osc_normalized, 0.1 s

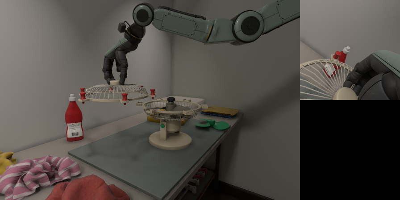R 882 161 300, 1 -1 -100, 94 -34 2, 38, tips 20 27 148, 31 85 150, 7 84 149, -13 51 67. Base. Camera 542 812 347, 29 -94 -17, -96 -29 0

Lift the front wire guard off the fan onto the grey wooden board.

[0.000, 0.000, 0.000, 0.000, 0.000, 0.000, 0.60, 0.000, 0.000, 0.000, 0.000, 0.000, 0.000, 0.000, 0.000, 0.000, 0.000, 0.000, 0.000, 0.043, 0.000, 0.000]
